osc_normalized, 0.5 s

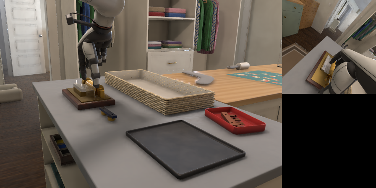R 649 -70 106, 1 0 -100, 68 73 1, 78, tips 21 -1 177, 21 135 179, 9 62 104, -14 57 92, -31 55 83. Camera -135 -503 287, 92 28 -26, 29 -96 2

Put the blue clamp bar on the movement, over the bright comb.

[-0.389, -0.549, -0.034, -0.009, -0.002, 0.018, -0.07, -0.001, 0.007, -0.001, 0.003, -0.009, 0.004, 0.000, -0.002, -0.006, 0.001, -0.001, -0.004, 0.001, 0.003, 0.000]
